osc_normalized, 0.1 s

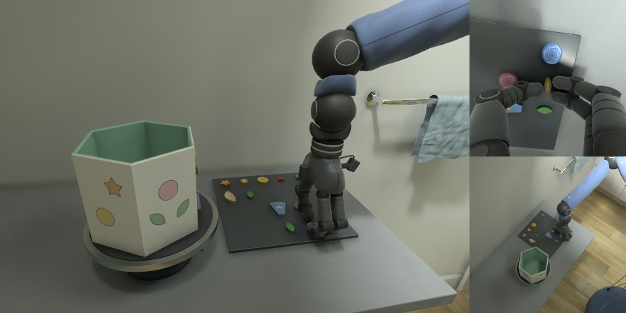R 665 -295 16, 1 -1 -100, -95 31 -1, 14, tips 0 -19 158, 15 17 159, -15 17 160. Camera 346 129 408, 76 -50 -42, -54 -84 2

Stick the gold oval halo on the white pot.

[0.000, 0.000, 0.000, 0.000, 0.000, 0.000, 0.86, 0.000, 0.012, 0.000, 0.000, -0.012, 0.000, 0.000, -0.015, 0.000]
